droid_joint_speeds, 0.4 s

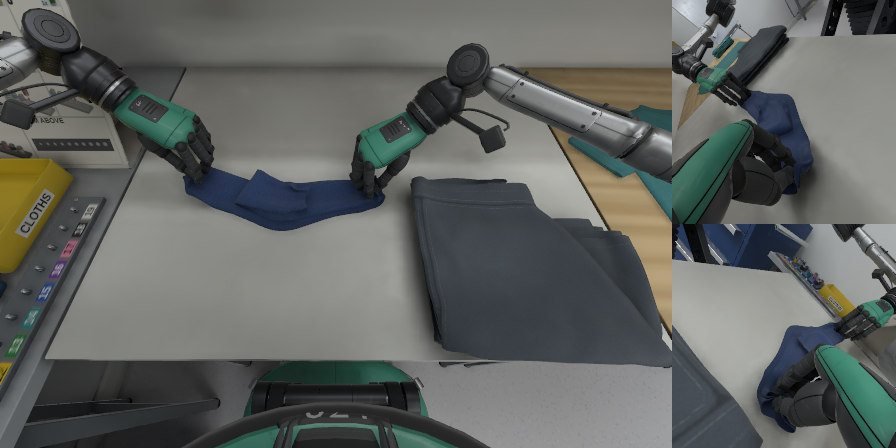R joints 78 44 -74 94 114 -71 -70, 465 -67 817, -4 12 -99, -34 93 12, 0, tips 15 40 125, 21 53 126, 4 53 125, -13 47 122, -28 48 109. L joints 85 63 -79 87 123 -82 -86, 486 254 840, -2 -5 -100, 28 96 -5, 0, tips 19 -48 120, 24 -59 126, 4 -52 123, -12 -51 122, -28 -53 109. Torso joints 183. Base. Head 0 48. Camera 162 0 1211, 51 0 -86, 0 -100 0

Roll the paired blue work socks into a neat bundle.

[0.00, 0.00, 0.00, 0.00, 0.00, 0.00, 0.00, 0.99, 0.000, 0.000, 0.000, 0.000, 0.000, 0.000, 0.000, 0.000, 0.000, 0.000, 0.000, 0.000, 0.000, 0.000, 0.000, 0.01, 0.00, 0.01, 0.01, 0.00, -0.01, 0.01, 1.00, 0.000, -0.003, -0.001, 0.000, 0.000, 0.000, 0.000, 0.006, 0.000, 0.000, 0.003, 0.000, 0.000, 0.003, 0.000, 0.000, 0.000, 0.000, 0.000, 0.00, 0.00]
